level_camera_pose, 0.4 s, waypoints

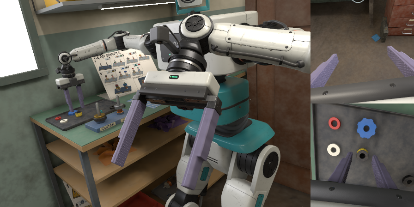R -460 376 1232, 0 100 0, 73 0 68, 51. L -36 218 343, -43 69 -58, -80 0 59, 128. Base. Camera 429, -4 31 95, 99 14 0
R385594558500600500573500568051 L491555336457569442420500559128 B500500500

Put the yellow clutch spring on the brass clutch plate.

R385603558
